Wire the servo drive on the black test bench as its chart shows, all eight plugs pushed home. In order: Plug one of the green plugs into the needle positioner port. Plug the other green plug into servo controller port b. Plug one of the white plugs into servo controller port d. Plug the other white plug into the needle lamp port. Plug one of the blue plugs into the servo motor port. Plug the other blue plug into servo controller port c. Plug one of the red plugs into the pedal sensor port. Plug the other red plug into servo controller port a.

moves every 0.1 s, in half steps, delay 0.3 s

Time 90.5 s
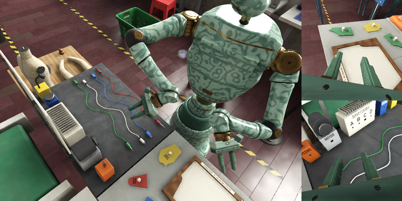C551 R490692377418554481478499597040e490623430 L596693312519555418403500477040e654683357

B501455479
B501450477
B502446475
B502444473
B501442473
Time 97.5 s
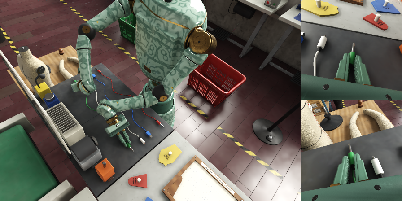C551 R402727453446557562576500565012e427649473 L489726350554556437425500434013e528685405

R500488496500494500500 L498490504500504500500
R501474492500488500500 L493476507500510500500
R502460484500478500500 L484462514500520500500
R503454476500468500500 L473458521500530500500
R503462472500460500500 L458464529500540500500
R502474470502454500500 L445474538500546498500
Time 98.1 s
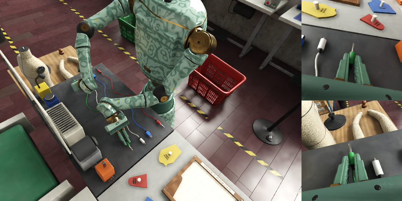C551 R402722450440557556568500573012e425644474 L487722352549556433419500441012e531688406

R500484468502450500500 L437484541498548498500e512500481
R500490466500448500500 L432492544500550500500e509496473
R502494466500448500500 L432494546502550502500e507492473
R504494466500446500500e481512540 L432494550502552502500
R504494466500446500500e478510546 L432494550500552500500
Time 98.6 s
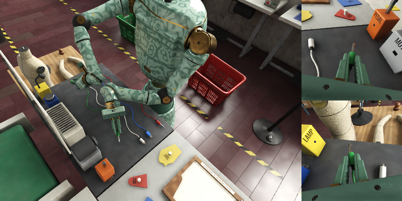C551 R403715442422557525530500595013e420639479 L472715363516555418402500481012e536689403

R504494468500446502500e482498536 L431496552500552500500
R506496466500446502500e481500540 L429496552502552500500
R508494465500448500500e481498544 L432494550502552500500
R506498466500448500500e482498548 L434496547502550500500
R502502466500448500500e484502552 L437502537502550500500
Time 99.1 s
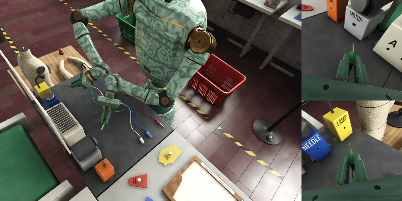C551 R404714432419557483479500598013e415639489 L453714378475555420405501530012e534684395

R494510467500452500500e488508549 L445510520502544500500
R486516468500460500500e491510541 L454514501502538500500
R485516476500470498500e495506526 L469514490502528502500
R490512485500482498500 L483510490502516502500
R493506493500492500500 L493502493500508500500
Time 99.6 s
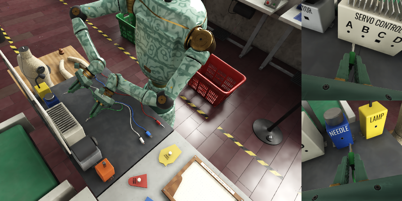C551 R403715422435556449439500579013e412641501 L437716386444555438426501567012e531675386

L496498498
L498498498
R500500502
hold
hold
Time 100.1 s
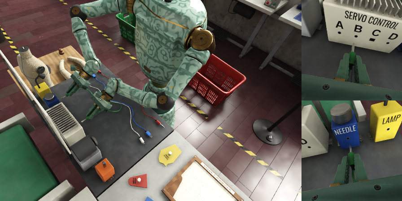C551 R402717420440557444432500573013e411641502 L435718384439555443432501573012e531673383

hold
L500498502
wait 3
R497498494 L493496495500500502500
R494498485 L485494492500498504500
R490498485500498502500 L483496490
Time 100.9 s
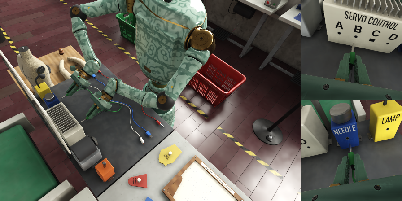C551 R401717420439557444432500574013e411641502 L435717384439555443432501573012e531673383

R489500487 L485498488
R489498487 L488498486
R489498487 L489498489
R485498488 L487498488
R485498488 L488498486
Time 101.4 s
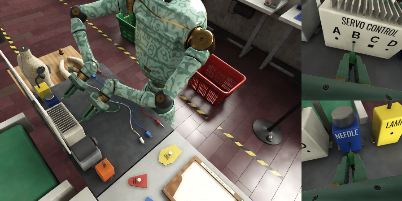C551 R399717417439556443432500573013e412641500 L431717382439554442431500572012e529671384

R488498486 L488500486
R486498486 L486500484
R482498484 L484500482
R482498484 L484498482
R478498479 L481498478
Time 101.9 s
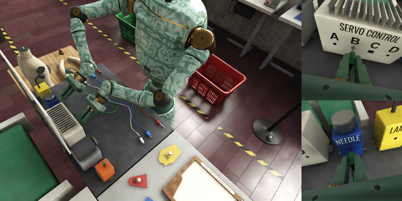C551 R395717413440556444432500573013e413640497 L427717378439555443431500573012e526669385

R475498477 L477498475
L484498480
L491498489
R493498493 L495498491
R496498498 L500498496
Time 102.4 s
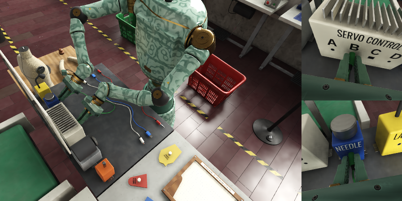C551 R393718411440557444432500573013e413640496 L425717376439555443431500573012e524668385

R498498498
hold
hold
R500500500500500500500 L500500500500500500500
hold
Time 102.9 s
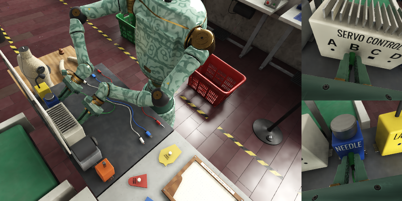C551 R393718411440557444432500573013e413640496 L425717376439555443431499573012e524668385

hold
hold
R500500500500500500514 L502500500500500500514
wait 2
R502498500 L500498500
R504494502500502500500 L502494500500498500500
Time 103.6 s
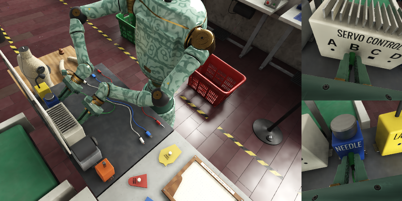C551 R393718411440557444432500573025e413640496 L425717376439555443432499573027e525668385

R505486507498506502500 L508486503500496502500
R509478513498512502513 L519478506500488502513
R517474524500520500500 L536472506500478500500
R520474535500530500500 L554474500500470500500
R523486541498540500500 L574486491500460500500
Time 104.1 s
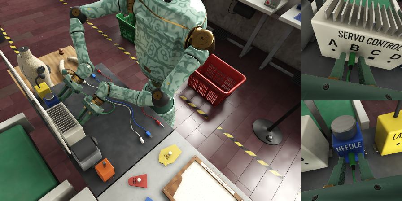C551 R394716412438556445434500575039e413640497 L426715376440555441429499571026e526669385

R525496543498548500500e512530481 L587498482500452500500
R525504547500552500500e517534474 L591504477500448500500
R523506547500552500500 L596506473500446498500
R525508547500552500500 L598506475500446498500
R526508549500554500500 L597506477500446500500
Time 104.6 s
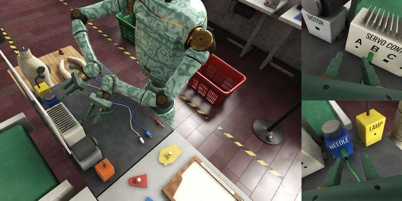C551 R399712422423556469464501593040e415645495 L444711374464555425409498542039e532679390

R528508550500554500500e525536477 L597508479500446500500
R528508550500554500500e523526475 L597508479500446498500
R529510546500552500500e518504466 L597508481500446498500
R529510544500552500500e514474451 L597508481500446498500
R529510544500554500500e511454443 L595510483500446498500e507524563
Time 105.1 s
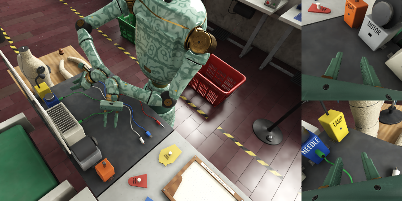C551 R405714434418557505507501600040e419654490 L468713367500557418400498499039e539689399

R529510544500552498500e513450445 L592514487502448498500e500520566
R527510542498550498500e513462459 L586516490502452498500e495512560
R522508533498542500500 L571516492500458498500e491504543
R518506522500530500500 L551514494500470498500e491500527
R512504514500520498500 L529508497500482498500
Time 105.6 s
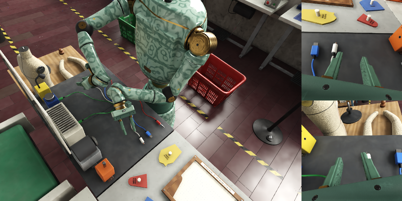C551 R414717448433558546557500582040e424646476 L496716361542559431415499447039e542696418

L514502500
L504500500498498500500
hold
hold
R500502504500492500500 L500502500500508500500
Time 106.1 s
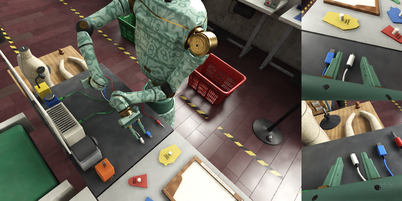C551 R417718452444558559572500569040e425645474 L506719360556559442427500431039e541696421

R499508508500482500500 L502506500500516500500
R497518512500476502500 L502512496500522500500
R494524513502474502492 L503520494500526500493
R493528511502480500500 L505526495500518500500
R491528509500490500500 L507526493500508500500
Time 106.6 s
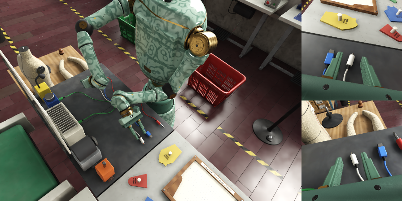C551 R417720453439558553566500575040e424647477 L506720360551558437422500437039e546698420

R493520505 L505520495
R498510502 L502512498
R500504502
L500500500
hold
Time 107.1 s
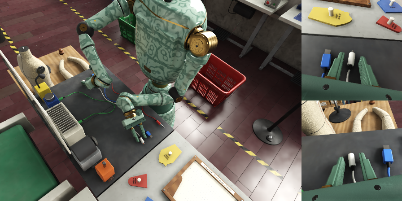C551 R415726456432558546556500583032e423652481 L507726358543558431415500447032e552699416

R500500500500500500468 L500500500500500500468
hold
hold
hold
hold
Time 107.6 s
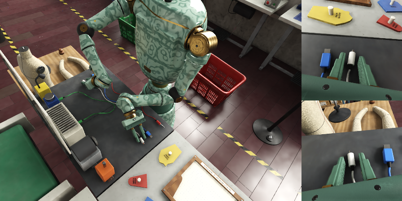C551 R415727456433558546557500583012e423652481 L507726358543558431415500447013e552699416

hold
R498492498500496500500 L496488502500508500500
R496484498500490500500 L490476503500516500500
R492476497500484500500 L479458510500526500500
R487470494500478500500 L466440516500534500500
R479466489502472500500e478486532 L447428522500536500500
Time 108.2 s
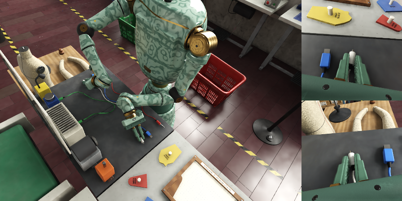C551 R415726455432558545555500583012e423652481 L506725358542558430414500449013e553699416

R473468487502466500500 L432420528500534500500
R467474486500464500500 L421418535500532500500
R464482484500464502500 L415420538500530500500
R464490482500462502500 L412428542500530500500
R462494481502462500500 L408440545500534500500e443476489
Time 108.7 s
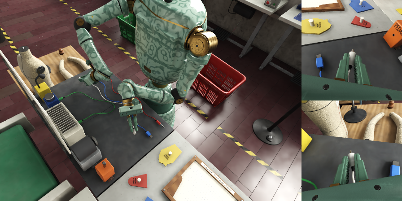C551 R409718453423558525531500595013e417647491 L492706364516558420402500480012e550698414

R460494481502462500500 L399454551500540500500
R462494481500462500500 L395468556500542500500
R464494482500462500500 L397486556500540502500
R462494479500462500500 L399506552502538502500
R464494480500462498500e488478549 L404532547502534502500
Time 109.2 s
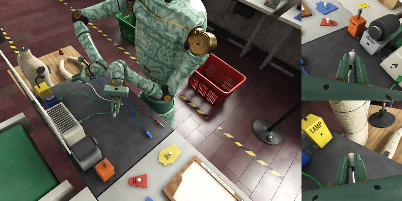C551 R398715447418557497496499600013e412643502 L466689378490558419401501513012e533691412

R466496482500462498500e490484553 L408554543502532502500
R464498482500462500500e492486549 L411566540502530502500
R466500480500464500500e497492544 L413572536502528500500
R470504480500466498500e500498536 L418570531502528500500
R472510481500470498500e501504526 L423566525504530502500
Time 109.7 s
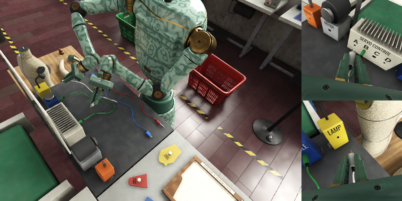C551 R388714442425558468461499592013e409638514 L439697392464557426410501544012e523682407

R478514479500476500500 L436556511504530502500
R484514482498482500500 L450542496502528500500
R489510487500488498500 L469528488502522500500
R493506493500492500500 L483516490502514500500
L495508493502508500500
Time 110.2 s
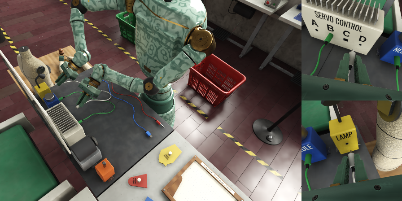C551 R381716436435558450438499579013e409638519 L419712398448557437423501564012e515674406

R500500500 L500504496
hold
hold
R496500496505500493500 L498500498509498491500
R491498491509498489500e497486490 L495498495518498482500
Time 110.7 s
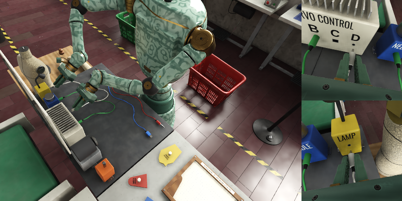C551 R379718434439557445433499574013e409639519 L414717396441558444432500573012e514671404

R489496489507498491500e499494494 L491498493516500486500
R489498489505498495500e499498492 L491498491509500491500
R489498489 L491496491
R489498489 L491498489
R489498491 L491500489
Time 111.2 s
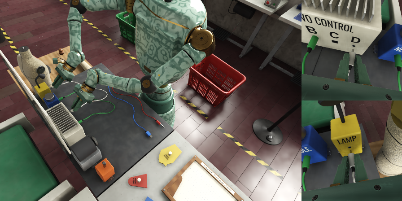C551 R378718432443563448432500574013e409637517 L413717395447568449431500572012e511668404

R487498488 L489500487
R484498486 L488500482
R482498484 L486500482
R482498484 L486500482
hold
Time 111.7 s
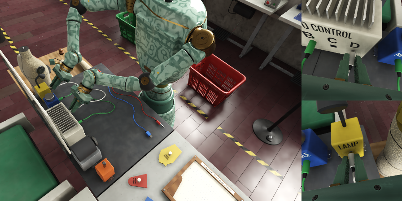C551 R376718430444565448432500573013e409636514 L410716393448570451431500572012e508665406

R493498493 L495500491
R495498495 L499500494
R496498496 L501500494
hold
hold
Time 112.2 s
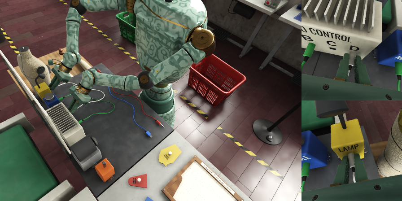C551 R375718430444565448432500573013e409636514 L409716392449571451431500572013e508665406

R500500498500500500500 L500500498500500500500
hold
hold
hold
R500500500500500500500 L500500500500500500500
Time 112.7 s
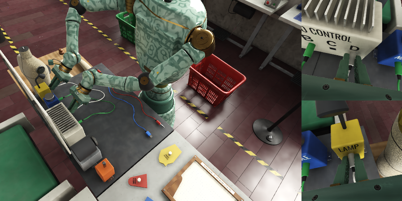C551 R375718430444565449432500573013e409636514 L410716392448570452431499573013e508665405

hold
hold
hold
R500500500500500500514 L500500500500500500514
hold
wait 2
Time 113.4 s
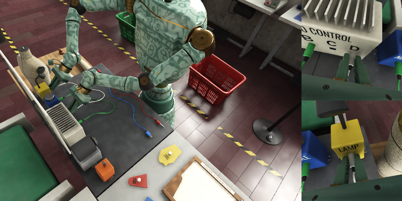C551 R375718430444565449432500573014e409636514 L410716392448570452431499573027e508665405

R502498500 L502498500
R504492502500502502500 L504494500500498500500
R505484505498506502513 L510486503498492500513
R512476514498514502500 L528478503496484502500
R525472525498524502500 L550472504496476502500
R541476531500534502500 L577478493496466500500
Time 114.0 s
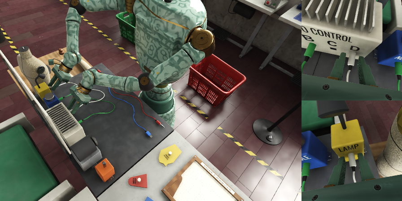C551 R375716430443565449434500575040e409636515 L410715392449570450430500571027e508665405

R550488536500544502500 L603490480496456500500
R556498539500548502500 L618500472494450499500
R560504541500552502500e508530463 L625504468494448499500
R562506542500552502500 L627506469494448499500
R564506542500552502500 L631508467492448499500
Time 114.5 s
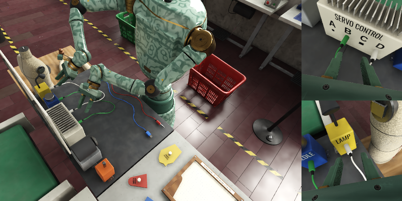C551 R386712439428564471462500593040e409639514 L433711389469568434410501543040e520678404

R565506544500554502500 L631508469492446499500
R566506542502554502500e520536450 L630508471494446497500
R566508540502552502500e519520442 L630508473494446497500
R568508538500552502500e517490427 L630508473492446497500
R568508538500552502500e518466416 L628510475492448497500e543526561
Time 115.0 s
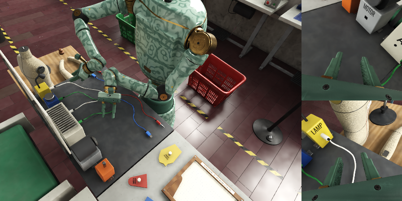C551 R403713451423563509511499599040e413649503 L468713380504565424400501496040e537693414

R566508540502552502500e522466420 L623512478494450497500e540520555
R562510540502552502500 L613514483494454497500e534514536
R558514535500550502500 L599516483494458497500e530508522
R547512528500540502500 L574516487496468498500e523506511
R534508520502526500500 L549510494498478500500e513504506
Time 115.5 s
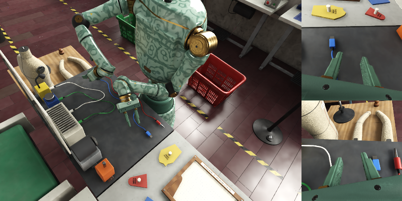C551 R420716461433561541552500586040e417644487 L499716373536562430411501455040e547699426

R519506510500516500500 L527506497498488500500
R507502505 L510502499
hold
hold
R500500500500498500500
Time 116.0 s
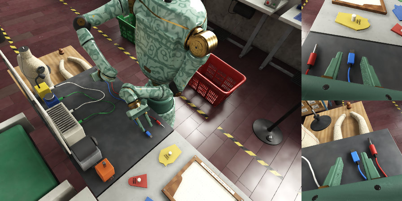C551 R429718466445560558573500569040e421643479 L514719371551560438423500436040e553701428

R500504504502492500500 L502506498
R497510512502484498500 L503514494500498500492
R494518515500478498500 L505522491e502500500
R492526517500476500492 L505526489e504500500
R492530515500484502500 L505526491
R493526509500492500500 L505520493
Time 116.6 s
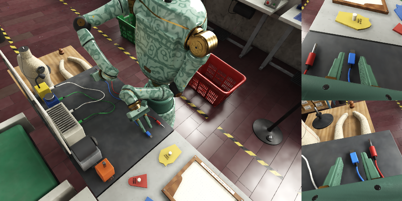C551 R428721468440561552565499576040e420645482 L514722369552560439424500435032e553701428

R495518505 L502514496
R498510504 L502508500
R498504502
L500504500
R500500500
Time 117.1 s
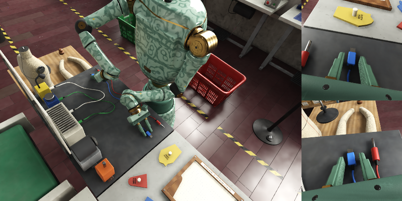C551 R427727471436561547558499581032e420651486 L515726368552560438424499435032e555701427

R500500500500500500468 L500504500502500498469
hold
hold
L504504502
hold
L504504502502500500500
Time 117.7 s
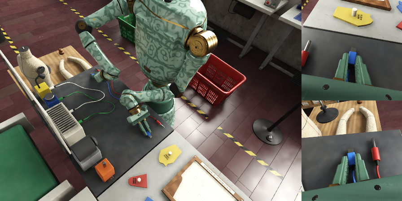C551 R426727471436561547558499581015e420651486 L515726367552559438423500436015e554701426

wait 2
R500490496500494500500 L500496500502506500500
R501476488500484500500 L494488497502512500500
R501454476500472500500 L487472494500520500500
R501438462500464500500e491458489 L479462491500530500500
R500424446500464500500e494448483 L467464488500538500500
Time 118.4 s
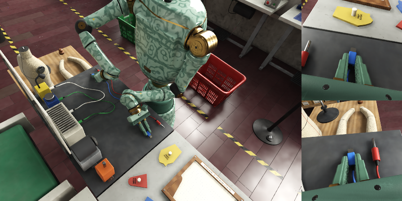C551 R426725470434561544555499583015e420649485 L515726367549560437421500438015e556701426

R500414432502464502500e500430470 L458468483500542500500
R499410419502466502500e504426470 L448478480500544500500
R500414413500466500500e507430475 L440488477500544500500
R501424405500462500500e504452486 L436490476500544500500
R502438400500458500500e503476492 L434492478502546502500
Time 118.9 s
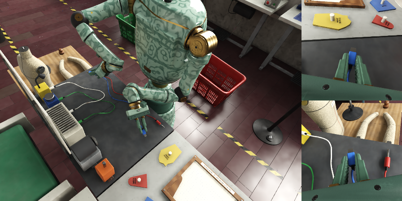C551 R426706456423561520524499597015e419633480 L506717364526560424405500467015e562700414

R501460391500456500500e500512500 L434492478502546502500
R501482387500454500500e499550508 L434492478502544502500
R500512395498456502500e503568506 L432492480502546502500
R501540403498460502500e510574503 L432492482502546500500
R505564410498462500500e519566494 L434492480502546500500
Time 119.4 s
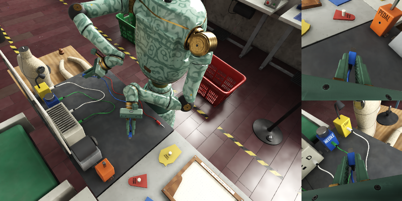C551 R427690431421561493491499600015e419627477 L490715359496559420400501506015e563695397

R504578414498466500500 L436494480502544502500
R503582420498466500500 L440500481502542502500
R501576428498466498500 L446504480502542502500
R491562441498468498500 L454508480500536502500
R485548454500470500500 L466514482500528502500
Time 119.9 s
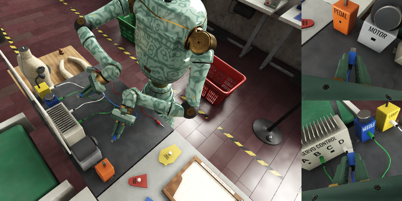C551 R427704401429561464454499589015e426645474 L469713354460560430413501550015e562680377

R487532470500476500500 L477512487502520500500
R490518485500484498500 L487506490502514500500
L495502495
R498504502 L498500500
hold
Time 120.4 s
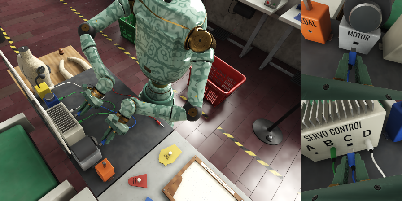C551 R424717387441561447433499574015e428647472 L460716349443560444430500571015e562674371

hold
R496500502498500500500 L496498500
R494502499 L492498497500500498500
R492502497498500502500 L492498497
R493500495 L493498495
